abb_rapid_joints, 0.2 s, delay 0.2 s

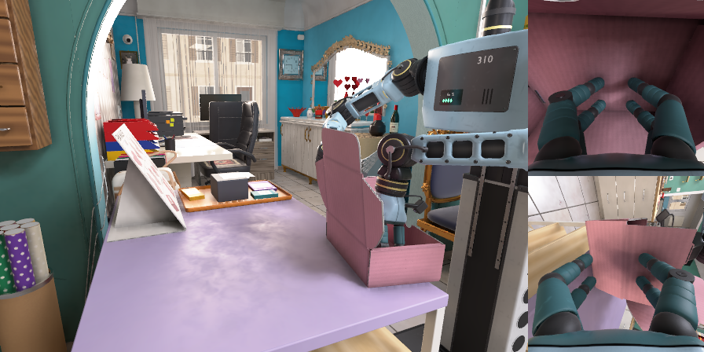R joints 37 62 -75 110 134 -25 -90, 397 -66 873, 18 90 -41, 8 40 91, 60, tips 18 -38 131, 19 38 131, -19 38 131, -19 -38 131. L joints 59 34 -84 101 54 -78 -33, 458 93 821, 17 -3 -99, 19 98 0, 30, tips 19 23 131, 19 -23 131, -19 -23 132, -19 23 131. Torso joints 721. Base. Camera 880 559 1130, -34 -91 -23, -94 35 -1
T_ROB_R: MoveAbsJ [36.7,61.9,-75.2,109.8,134.2,-25.0,-90.1], vmax, fine, tool0;
T_ROB_R: g_MoveTo 59.8;
T_ROB_R: Set_thumb [18.5,-38.3,130.7];
T_ROB_R: Set_index [18.6,37.8,131.2];
T_ROB_R: Set_middle [-18.6,37.9,130.9];
T_ROB_R: Set_ring [-18.6,-38.1,131.1];
T_ROB_L: MoveAbsJ [58.8,34.2,-83.9,100.7,54.4,-78.0,-32.7], vmax, fine, tool0;
T_ROB_L: g_MoveTo 30.0;
T_ROB_L: Set_thumb [18.6,23.1,131.0];
T_ROB_L: Set_index [18.6,-23.1,131.0];
T_ROB_L: Set_middle [-18.6,-23.2,131.5];
T_ROB_L: Set_ring [-18.6,23.0,131.1];
Set_torso [721.4];
Set_base [0.0,0.0,0.0];

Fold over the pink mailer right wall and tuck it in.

T_ROB_R: MoveAbsJ [41.0,60.6,-78.9,110.7,129.6,-22.5,-83.4], vmax, fine, tool0;
T_ROB_R: g_MoveTo 35.5;
T_ROB_R: Set_thumb [18.5,-25.4,131.7];
T_ROB_R: Set_index [18.6,25.8,131.2];
T_ROB_R: Set_middle [-18.6,27.1,131.4];
T_ROB_R: Set_ring [-18.6,-26.1,131.1];
T_ROB_L: MoveAbsJ [57.0,37.4,-82.2,101.4,56.7,-72.9,-35.2], vmax, fine, tool0;
T_ROB_L: g_MoveTo 28.9;
T_ROB_L: Set_thumb [18.6,21.6,131.2];
T_ROB_L: Set_index [18.6,-22.9,131.8];
T_ROB_L: Set_middle [-18.6,-23.1,131.6];
T_ROB_L: Set_ring [-18.6,22.9,131.2];
Set_base [-0.1,0.1,0.0];
